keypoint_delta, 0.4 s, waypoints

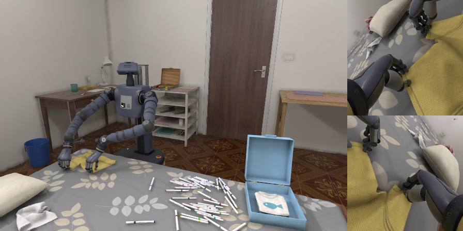R -750 778 1360, 0 100 -1, 5 -1 -100, 0, tips 13 51 119, 21 53 124, 3 56 125, -12 50 121, -28 53 109. L -565 774 1329, 0 100 0, 73 0 69, 22, tips 15 -28 124, 21 -65 125, 4 -66 125, -12 -66 122, -28 -68 109. Base. Camera 791, 0 28 96, 100 0 0

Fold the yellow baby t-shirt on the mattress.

R500501500500501500500501500t508527481i498479489m501489494r500500500l500501500 L500503500497499497503499503t501496499i500501499m500501499r500506500l500506500 B500500500
